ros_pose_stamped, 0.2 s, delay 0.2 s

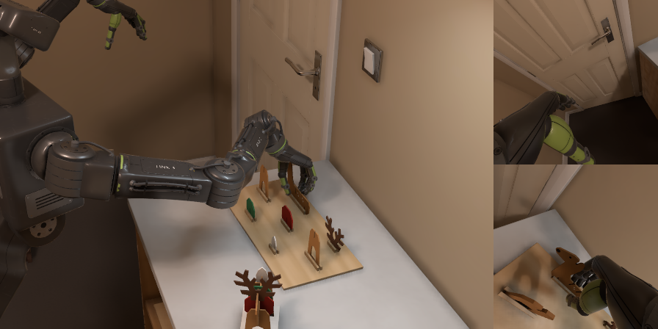R 645 -252 852, -12 -20 -97, 97 -25 -7, 21, tips 15 29 124, 21 65 126, 4 65 125, -12 66 122, -28 68 109. L 507 333 1118, 0 0 -100, -100 0 0, 96, tips 15 12 123, 21 -106 124, 4 -106 125, -13 -107 122, -28 -104 102. Base. Camera -479 -1408 1947, 54 65 -53, 77 -63 1
right_pose: {position: {x: 0.6448, y: -0.2516, z: 0.8524}, orientation: {x: 0.783, y: 0.611, z: -0.109, w: 0.043}}
right_gripper: {position: 0.0214}
right_thumb: {thumb_x: 0.0151, thumb_y: 0.0287, thumb_z: 0.1244}
right_index: {index_x: 0.0210, index_y: 0.0651, index_z: 0.1257}
right_middle: {middle_x: 0.0041, middle_y: 0.0650, middle_z: 0.1252}
right_ring: {ring_x: -0.0124, ring_y: 0.0658, ring_z: 0.1217}
right_little: {little_x: -0.0277, little_y: 0.0678, little_z: 0.1092}
left_pose: {position: {x: 0.5071, y: 0.3333, z: 1.1185}, orientation: {x: 0.707, y: -0.707, z: 0.000, w: 0.001}}
left_gripper: {position: 0.0960}
left_thumb: {thumb_x: 0.0150, thumb_y: 0.0120, thumb_z: 0.1231}
left_index: {index_x: 0.0211, index_y: -0.1056, index_z: 0.1242}
left_middle: {middle_x: 0.0040, middle_y: -0.1062, middle_z: 0.1253}
left_ring: {ring_x: -0.0126, ring_y: -0.1069, ring_z: 0.1215}
left_little: {little_x: -0.0281, little_y: -0.1044, little_z: 0.1022}
base: {forward: 0.0000, left: 0.0000, turn_left: 0.000}

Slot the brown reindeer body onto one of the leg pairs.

right_pose: {position: {x: 0.6448, y: -0.2518, z: 0.8525}, orientation: {x: 0.783, y: 0.611, z: -0.109, w: 0.043}}
right_gripper: {position: 0.0000}
right_thumb: {thumb_x: 0.0166, thumb_y: 0.0443, thumb_z: 0.1222}
right_index: {index_x: 0.0213, index_y: 0.0537, index_z: 0.1226}
right_middle: {middle_x: 0.0041, middle_y: 0.0538, middle_z: 0.1201}
right_ring: {ring_x: -0.0124, ring_y: 0.0657, ring_z: 0.1217}
right_little: {little_x: -0.0276, little_y: 0.0676, little_z: 0.1097}
left_pose: {position: {x: 0.5074, y: 0.3334, z: 1.1184}, orientation: {x: 0.707, y: -0.707, z: 0.000, w: 0.002}}
